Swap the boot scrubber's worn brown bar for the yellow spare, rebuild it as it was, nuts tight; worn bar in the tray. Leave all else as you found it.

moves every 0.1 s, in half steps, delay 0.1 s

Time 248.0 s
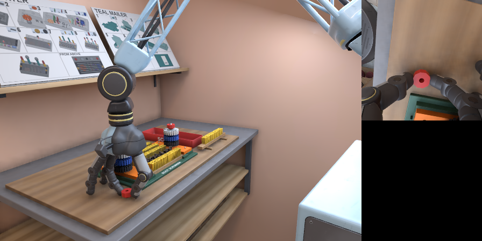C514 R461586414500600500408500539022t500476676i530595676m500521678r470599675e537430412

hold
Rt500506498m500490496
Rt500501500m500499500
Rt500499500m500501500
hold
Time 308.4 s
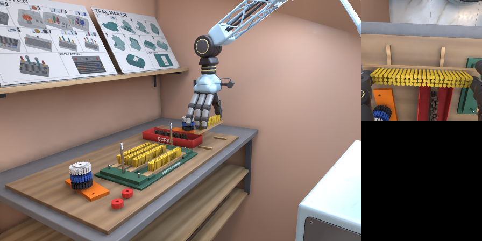C514 R523560513501600498445499417152t500409676i530594675m500588676r470608669e600439447

R426464425493500492500
R423474424492500494500
R421476423494500495500
R423478422494500495500
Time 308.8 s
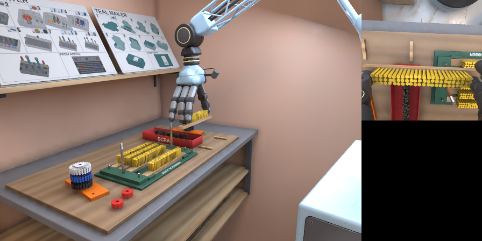C514 R507554497506600494445498417152t500409676i530594675m500588676r470608669e590436443

R423478422492500494500
R423478422492500494500e450500493
R423478424494498495500e450502495
R424482424494500495500e448506494
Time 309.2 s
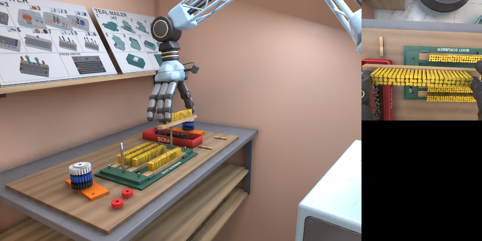C514 R490549479510599489445496416152t500409676i530594675m500588676r470608669e579435441

R427498428494500495500
R434524433494500495500
R453556453495500498500
R471582472496500498500
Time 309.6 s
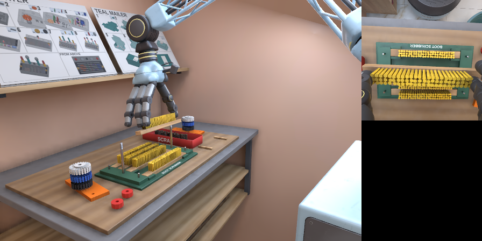C514 R477554465514598485445495417152t500409676i530594675m500588676r470608669e567439441

R488582488
R497566497
R503536499
hold
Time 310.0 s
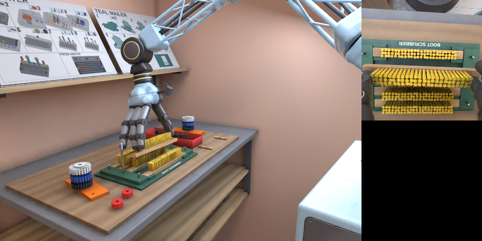C514 R475568464515598484445495417152t500409676i530594675m500588676r470608669e563445445

hold
hold
R500514500
R502528501502498501500e497514512
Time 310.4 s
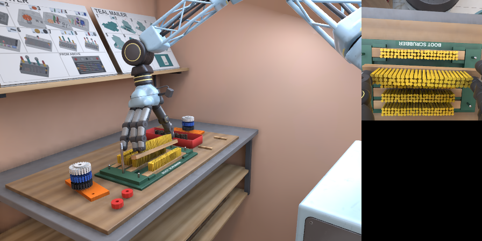C514 R475569464514598484445495417152t500409676i530594675m500588676r470608669e562445446

R502534501
R500530500500500500500
R501524498
R500518500
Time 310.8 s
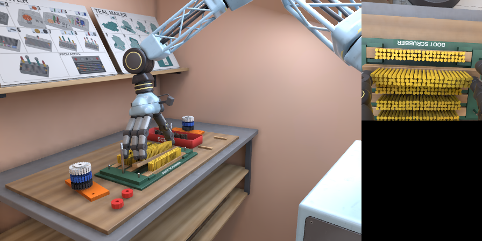C514 R475576464514598485445495416152t500409676i530594675m500588676r470608669e561448448

R503510503
R504504506
R503502503503500499500
R502502501503500497500
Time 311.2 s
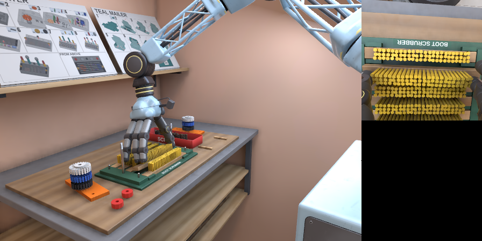C514 R476577465515598485445496416152t500409676i530594675m500589676r470608669e561449448

R499502497503500497500
R498504499503500497500
R496502500
R493502501502500501500
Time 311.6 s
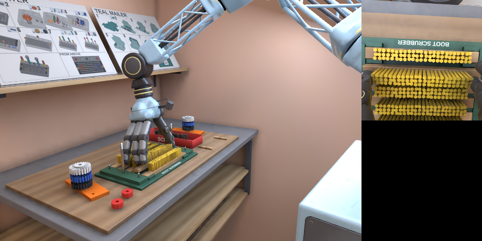C514 R475578464516598487445498416152t500409676i530594675m500589676r470608669e559449448

R497502501505500504500
R503502497507500510500
R508504493511498516500
R510504493512498518500
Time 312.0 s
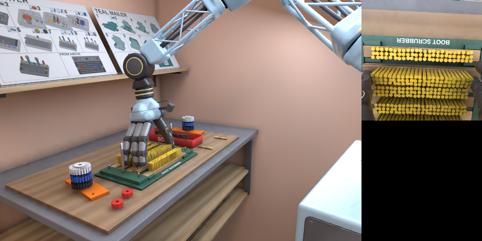C514 R476579464510599492445499416152t500409676i530594675m500589676r470608669e562446446

R508504493512500518500
R507504494510500518500
R506502496
hold
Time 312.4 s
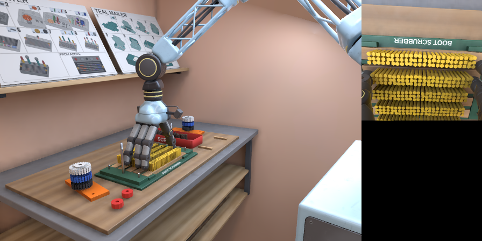C514 R477579463499600499446499416152t500409676i530594675m500589676r470608669e567440442

hold
R500500500500500500500t500509503i500502499m500486504r500499501
Rt500503501i500501500m500495502
Rt500499500m500501500r500501500
Rt500499500r500501499
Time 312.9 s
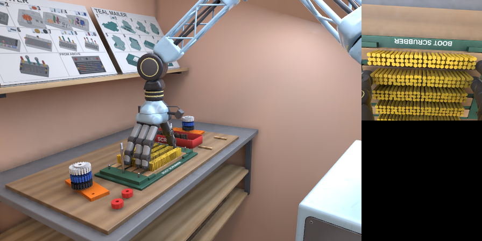C514 R477580463499600499446499416152t500408676i530595674m500590676r470607669e567440442

Rr500502498
Rt500500499i500501500m500501500r500502498
Rt500498499i500503500m500502501r500503498
R500496500t500498498m500502500
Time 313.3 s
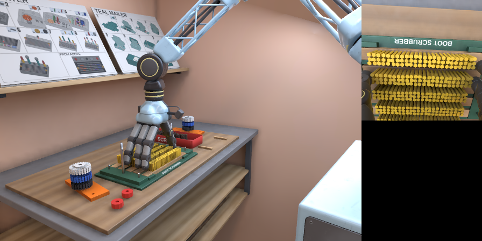C514 R477580463499600499446499416152t500407675i530596675m500592676r470610668e567440442

R500472500t500497499i500501500m500501501r500498501
R498442499500502500500t500498499m500502500r500493504e521476483
R492412494500510500500i500499500m500503499r500490506e520464470
R482400487500520500500t500499499i500499500r500491505e511456457
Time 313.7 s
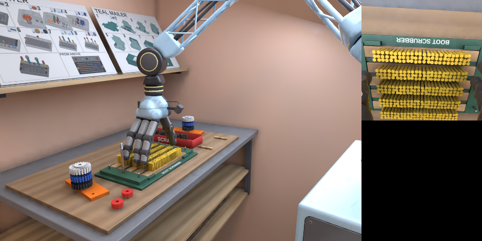C514 R477571463499600499445499417152t500404674i530598675m500595676r470606669e570435439

R462406472500540500500t500498499i500498500m500501499r500492504e488458449
R444420459501558498500r500494503
R430444451501570498500
R425466447500576500500
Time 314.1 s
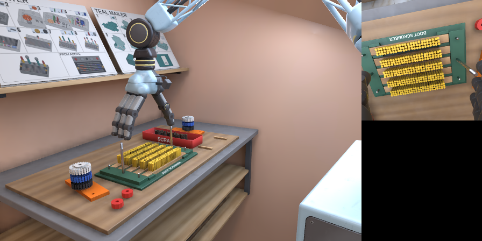C514 R469554458499600500424499435152t500403673i530595675m500596675r470598674e567428430

R423478446500580500500
R423484446500580500500
R424488444500578500500e438502463
R425488447502578501500e441506465
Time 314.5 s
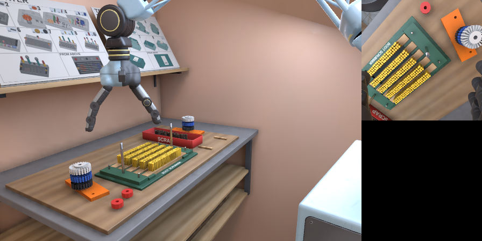C514 R453548446499600500401499488152t500402673i530595675m500596675r470596675e553426419

R425490447502578501500
R425504447502578501500
R427522448501576503500
R444554459501560503500
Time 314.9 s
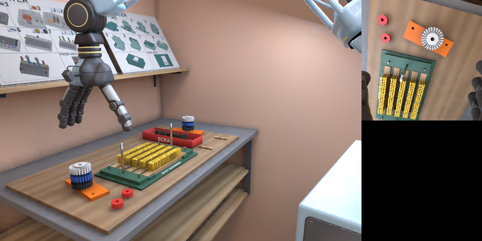C514 R435547433500600501414499551152t500402673i530595675m500596675r470596675e536429409

R464580473499538502500
R483586488499518502500
R496572498
R503542499
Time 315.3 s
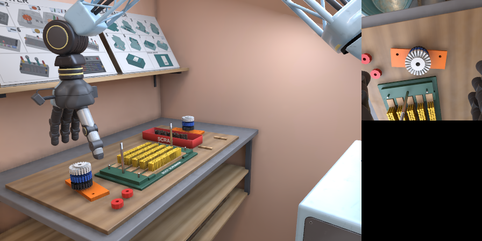C514 R428563428500600500430500572152t500402673i530595675m500596675r470596675e526436409

hold
R500500500
hold
hold
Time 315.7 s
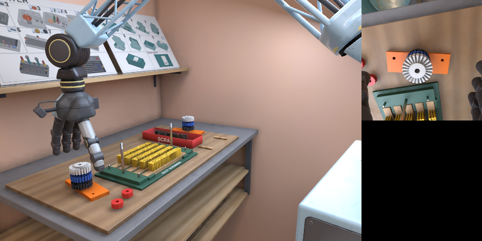C514 R428567427499600501430499571152t500402673i530595675m500596675r470596675e526437409

hold
R503522497t500502501m500498502r500497502
R506544496t500503502i500498502m500496502r500496502
R506558496e484522512
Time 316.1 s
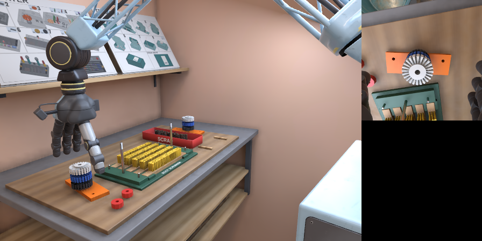C514 R429571427499600501430499571152t500403674i530595675m500594676r470594676e524438410

R503556497i500497502e483524514
R505550498t500502501i500500499m500498501r500498501e482522512
R503544499t500506503i500498501m500496502r500496502e483520508
R501538498t500501501m500501500r500501500e484520506
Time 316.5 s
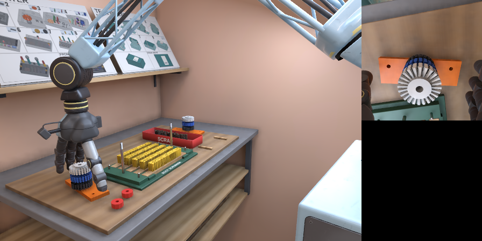C514 R429582426499600501430499571152t500406675i530593676m500591678r470591678e521443412

R500534500500500500500t500499499m500501499r500501499e487518505
R500520500t500498499m500502499e492510503
hold
hold
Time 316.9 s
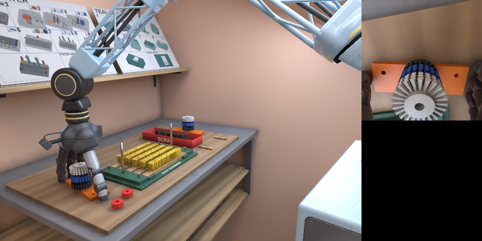C514 R429587427499600500430499571152t500406675i530592677m500592677r470592677e519445413

hold
Rt500503501i500498501m500499501r500495502
Rt500506501i500495501m500496501r500493501
Rm500495501
Rt500504501
Rt500502501
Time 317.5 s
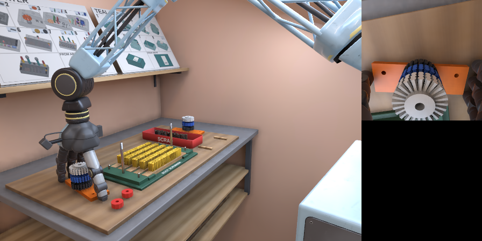C514 R429587426499600501430499571152t500408675i530589678m500589678r470586678e519445413

Rt500506502i500497501m500497501r500497501
Rt500511504i500495502m500495502r500495502
Rt500515505i500493503m500493503r500493503
hold
Ri500494502m500494502r500491502
Rt500514504r500490502
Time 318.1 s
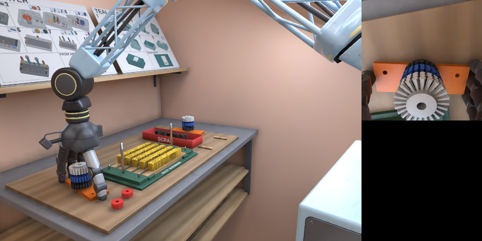C514 R429587426499600501430499571152t500411676i530586679m500586679r470585678e519445413

R500502500t500515504i500494501m500493501
R500500500m500494502
R500498500r500490503
R500496500
hold
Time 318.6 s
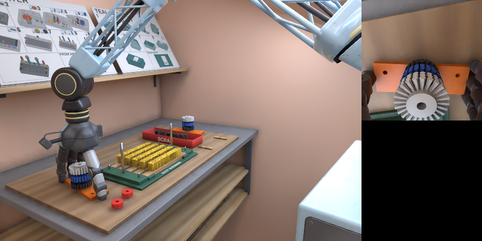C514 R429586426499600500430499571151t500412676i530586678m500586679r470585678e519445413

hold
hold
hold
R502496501
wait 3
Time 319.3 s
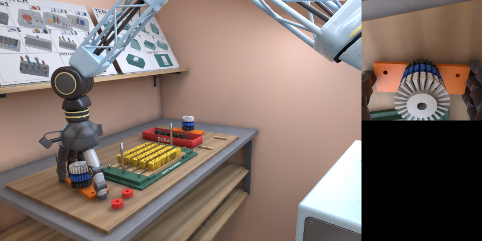C514 R429586427499600501430499571151t500412676i530586678m500587679r470585678e519444413

R500482500
R500464500
R500442500
R500426500
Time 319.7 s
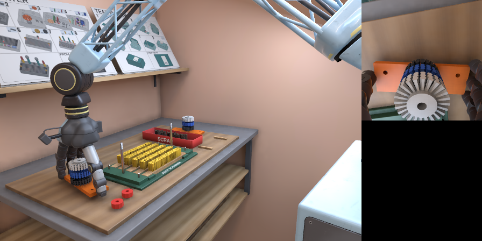C514 R429582427499600501430499571151t500412676i530586678m500587679r470585678e521443412

R502410501
R505402504i500494502m500493502r500488503
R515412511500496500500e541464492
R528428517501492498500e544468500
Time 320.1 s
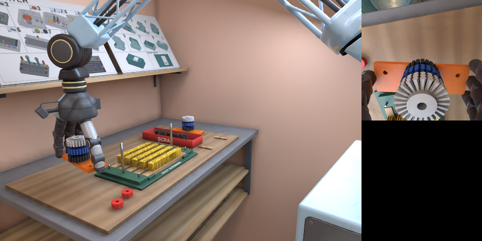C514 R430562427499600501429499571151t500412676i530586678m500586679r470585678e530433408

R548448530499490497500
R561466540498486499500
R571484547498482499500
R571494547498482499500
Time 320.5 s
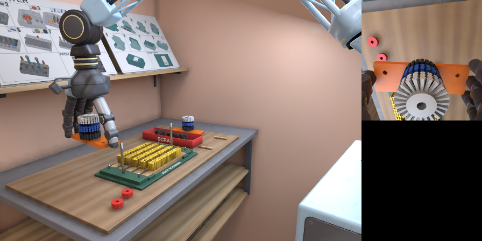C514 R441552434499600501423499564151t500412676i530585679m500586679r470585678e541426410

R562502539498486499500
R548504530500490500500
R529514518501494498500
R514520508501496498500
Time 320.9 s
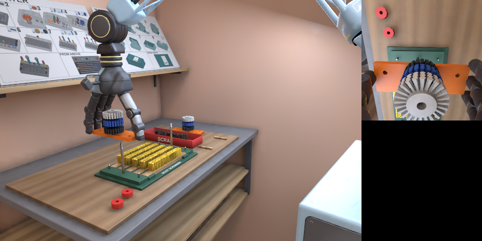C514 R453553442499600500417499556151t500412676i530585679m500586679r470585678e548424412

R503516503
R502506501
hold
hold
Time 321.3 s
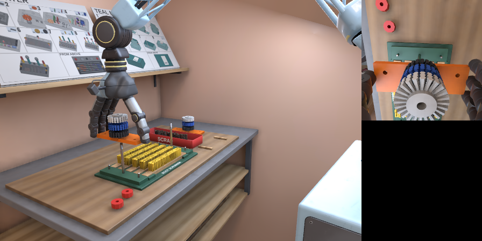C514 R454556443500600501416499555151t500412676i530585679m500586679r470585678e547425413

hold
R503500497
R507502494
R507504494
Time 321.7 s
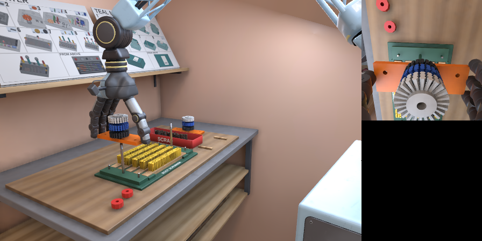C514 R454556442500600501416499555151t500412676i530585679m500586679r470585678e547425412

R503506497
R503510499
R500510500
R500508500
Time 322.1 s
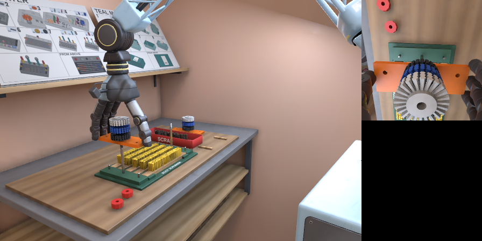C514 R455558442500600501416499555151t500412676i530585679m500586679r470585678e547424412

R500508500
R500508500
R500506500
R500506500
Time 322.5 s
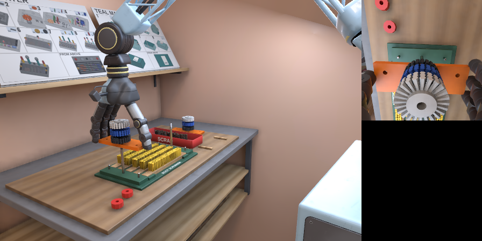C514 R455560442500600501416499555151t500412676i530585679m500586679r470585678e546425413

R501506498499500502500
R502508501
R502506501
R500506500m500495502r500488504
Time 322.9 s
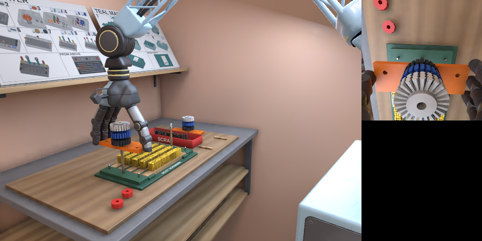C514 R455562442499600500416499555151t500412676i530585679m500586679r470585678e546426414

R500504500
R501502503
R499500502
hold
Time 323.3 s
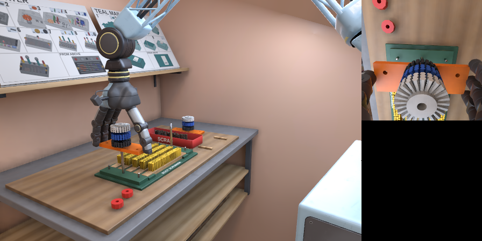C514 R455563442499600500416499555151t500412676i530586679m500586679r470585679e546426414

R497500497
R500500496
R503500497
hold
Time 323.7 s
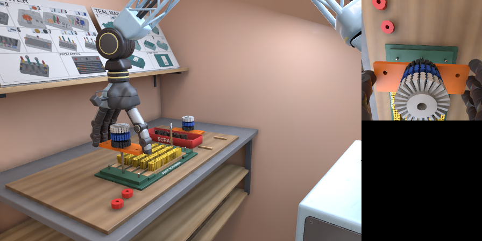C514 R455563442499600500416499555151t500412676i530586679m500586679r470585679e546426414

R502498501
R501500503
R499502502
R498502499
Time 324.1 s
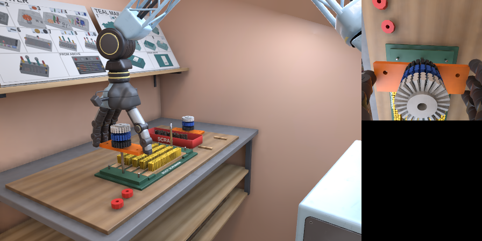C514 R455563442499600500416499555151t500412676i530586679m500586679r470585679e546426414

hold
hold
R502502501
R502506501
R502506501
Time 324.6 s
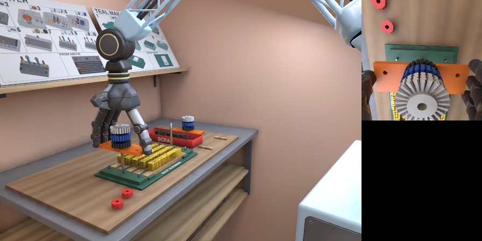C514 R455564442499600500416499555151t500412676i530586679m500586679r470585679e545427414

R500504500
R500502500
R500502500
R502502501
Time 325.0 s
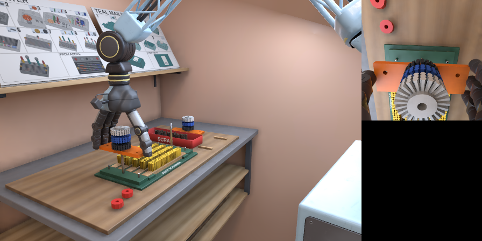C514 R455565442499600500416499555151t500412676i530586679m500586679r470585679e545427415

R500502500
R500502500
R500502500
hold
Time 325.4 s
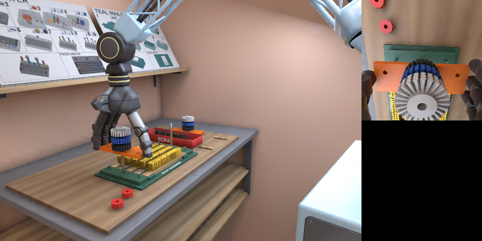C514 R455566442499600500416499555151t500412676i530586679m500586679r470585679e545427415

hold
hold
R501508498
R501514498
R500518500e495508511
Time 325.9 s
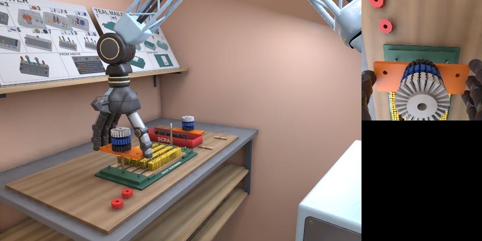C514 R455567442499600500416499555151t500412676i530586679m500586679r470585679e544428415

R500516500e496508509
R502512501e498506505
R501506498e497502501
R500502500e499500502
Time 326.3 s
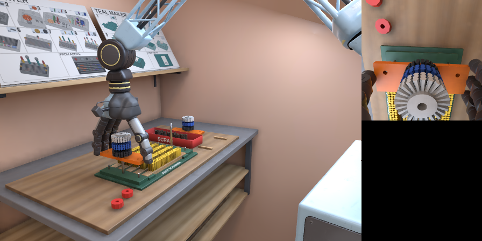C514 R455570442499600500416499555151t500412676i530586679m500586679r470585679e543429417

Re499502502
R500502500
hold
R500502500
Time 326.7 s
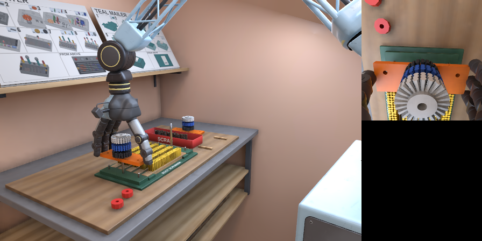C514 R455571442499600500416499555151t500412676i530586679m500586679r470585679e543430417

R500502500
hold
hold
R502512501
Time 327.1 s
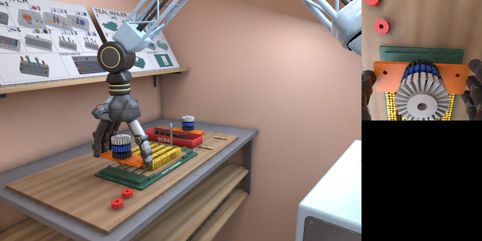C514 R455571442499600500416499555151t500412676i530586679m500586679r470585679e543430417

R502524501
R502526501
R500522500502498501500
R500520500
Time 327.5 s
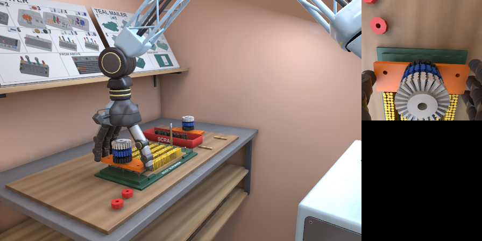C514 R455576442499600500416499555151t500412676i530586679m500586679r470585679e541432418

R500522500500500500500
R502520501
R502518501
R500510500
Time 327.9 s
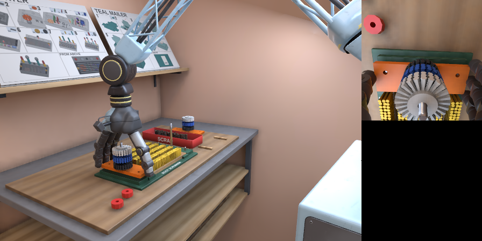C514 R455581442499600501416499555151t500412676i530586679m500586679r470585679e539434420

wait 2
R500502500t500510504i500495502m500496501r500490503
Rt500503501i500498501m500499500r500497501
Rt500499500i500501500m500501500r500501500
hold
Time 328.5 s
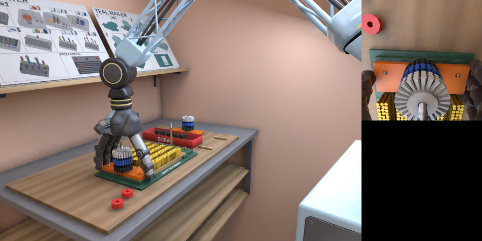C514 R455582442499600501416499555152t500411676i530586679m500587679r470585679e538434420

Ri500501500m500501500r500501500
R500496500t500500501i500501500m500501500r500501500
R500472500t500498500i500503500m500503499r500503500
R501444503500502500500t500493498i500506498m500507497r500507498
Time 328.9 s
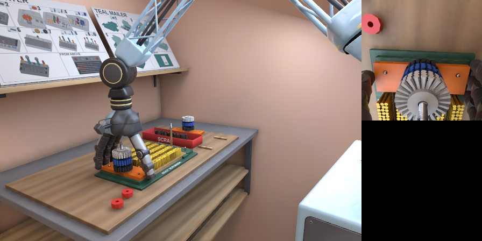C514 R455581442499600501416499555152t500409676i530588678m500589678r470588678e538434420

R509436519500514500500t500493497i500506497r500507497
R519448541500530500500t500496498
R531466569498550499500i500503499e524490504
R539480590498566499500t500499499i500502499e518498513
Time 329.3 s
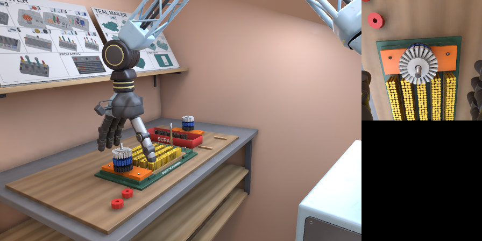C514 R458569448499600501426499567152t500403674i530594676m500595676r470595676e544429416

R544486601500574500500e513502515
R544488601500576500500
R544488601501576498500
R544488603501576498500
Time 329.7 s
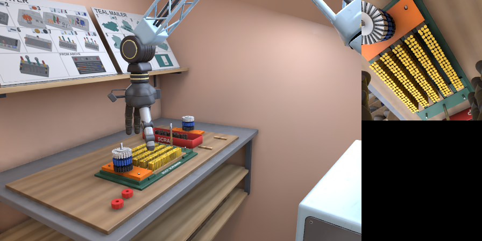C514 R468566472500600500479500598152t500403673i530595675m500595676r470595675e547430420

R544488603500574500500
R546488602500574500500
R546488602503576499500
R544488601503576499500e499522526
